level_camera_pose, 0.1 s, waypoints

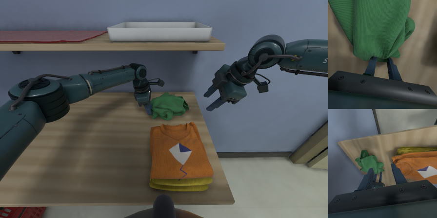R 163 260 379, -34 88 33, -1 35 -94, 49. L -72 399 504, 16 98 8, 0 8 -100, 30. Base. Head 0 38. Camera 1204, 0 62 79, 100 0 0
R541565345466588533499535406049 L482600376516598508500508400030 B500500500 E500500

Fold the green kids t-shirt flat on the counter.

R541565345467589533500535406049 L482600376517598508500508400030 E500495
